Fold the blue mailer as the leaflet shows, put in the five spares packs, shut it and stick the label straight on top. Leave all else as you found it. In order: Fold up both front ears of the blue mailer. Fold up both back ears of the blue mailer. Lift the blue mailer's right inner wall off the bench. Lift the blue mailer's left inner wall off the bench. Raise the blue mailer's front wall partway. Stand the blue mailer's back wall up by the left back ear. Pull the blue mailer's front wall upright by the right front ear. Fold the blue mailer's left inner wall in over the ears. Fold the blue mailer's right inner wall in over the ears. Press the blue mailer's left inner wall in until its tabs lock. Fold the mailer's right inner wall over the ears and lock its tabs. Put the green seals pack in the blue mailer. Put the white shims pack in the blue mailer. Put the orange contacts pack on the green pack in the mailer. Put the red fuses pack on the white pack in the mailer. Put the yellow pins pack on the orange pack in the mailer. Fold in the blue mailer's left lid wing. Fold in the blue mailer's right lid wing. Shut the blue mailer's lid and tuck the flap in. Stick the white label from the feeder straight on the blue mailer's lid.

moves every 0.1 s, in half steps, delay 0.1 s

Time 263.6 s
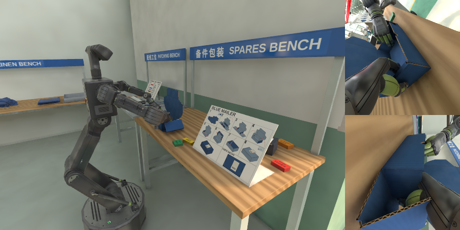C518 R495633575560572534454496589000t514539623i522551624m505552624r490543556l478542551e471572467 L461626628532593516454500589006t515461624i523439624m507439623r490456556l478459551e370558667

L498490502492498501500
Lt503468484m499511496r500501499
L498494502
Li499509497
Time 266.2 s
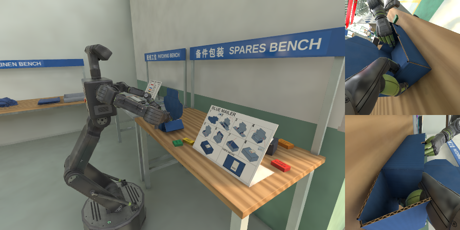C518 R495633575560572534454496589000t514539623i522551624m505552624r490543556l478542551e471572468 L461627628533594511454505589005t515461624i523442624m506441624r490456556l478459551e369561666

Lt502479492
hold
hold
L496528502e506506497
L496516502
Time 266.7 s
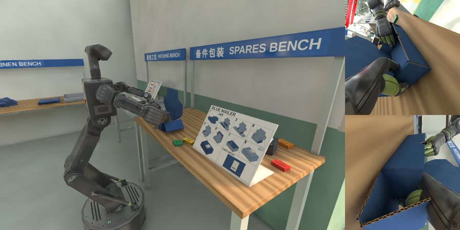C518 R495633575560572534454496589000t514539623i522551624m505552624r490543556l478542551e471572468 L461627628532594511454505589005t515461624i523442624m506441624r490456556l478459551e369560666

L498506502t503479491
L498496500
L498494500
Lt503481492i499505498m500506497
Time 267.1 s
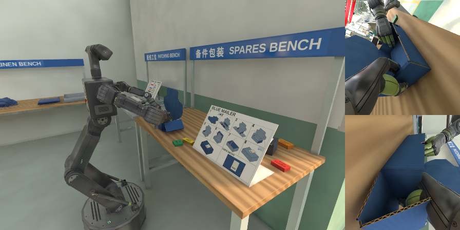C518 R495633575560572534454496589000t514539623i522551624m505552624r490543556l478542551e471572467 L461626628530595511454504589005t515460624i523441624m506440624r490456556l478459551e369559666

hold
hold
L500492498t501490496i500503499m500503498
L500488498t500499500i501500500m499500500r500500501
L500488498t500502500i500498500m500498500r500500501
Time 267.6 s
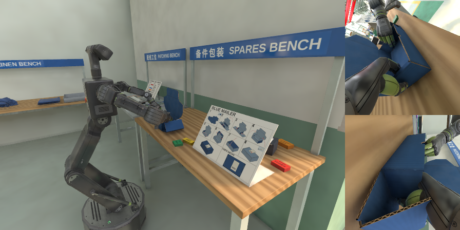C518 R495633575560572535454496589000t514539623i522551624m505552624r490543556l478542551e471572467 L461625628530595510454505588006t515461624i523441624m506440624r490456556l478459551e369559666

Lt500504500i500495500m500496500r500499500
Lt500514499i500488500m500489500r500501501l500501501
Lt500521500i500483501m500483501r500504504l501503503
Lt500517500i500489501m500489501r500502504l500502505
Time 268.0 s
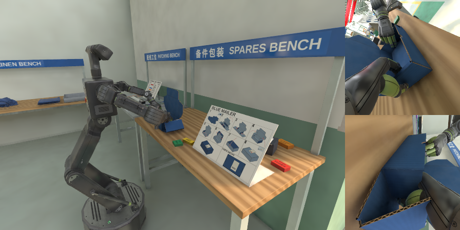C518 R495633575560572535454496589000t514539623i522551624m505552624r490543556l478542551e471571467 L461624628530595510453505588022t515469624i524432624m506432624r490456557l478459551e369559667

Lr500503504
Lr500502504l500500503
Ll501499503
Lr500500502l501499503
